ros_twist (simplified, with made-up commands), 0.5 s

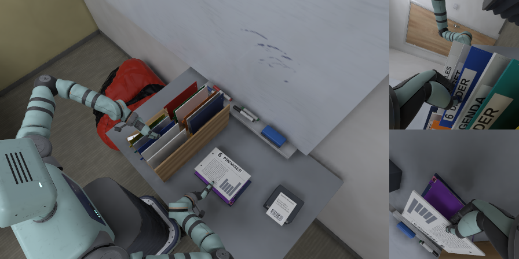R 481 -197 832, 100 4 6, 6 3 -100, 0, tips 12 33 104, 18 43 106, 4 45 105. L 437 109 939, 40 -32 -86, 1 94 -35, 0, tips 12 -34 104, 17 -43 104, 3 -45 105. Base. Camera 308 -381 1872, 26 37 -89, 73 -68 -8

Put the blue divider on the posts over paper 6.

right_twist: {linear: {x: 0.000, y: 0.000, z: -0.010}, angular: {x: 0.00, y: -0.01, z: 0.03}}
right_gripper: {position: 0.000}
right_thumb: {thumb_x: 0.000, thumb_y: 0.000, thumb_z: 0.000}
right_index: {index_x: 0.000, index_y: 0.000, index_z: 0.000}
right_middle: {middle_x: 0.000, middle_y: 0.000, middle_z: 0.000}
left_twist: {linear: {x: 0.000, y: -0.004, z: 0.127}, angular: {x: 0.54, y: 0.01, z: -0.01}}
left_gripper: {position: 0.000}
left_thumb: {thumb_x: 0.000, thumb_y: 0.000, thumb_z: 0.000}
left_index: {index_x: 0.000, index_y: 0.000, index_z: 0.000}
left_middle: {middle_x: 0.000, middle_y: 0.000, middle_z: 0.000}
cmd_vel: {linear: {x: 0.000, y: 0.000}, angular: {z: 0.000}}
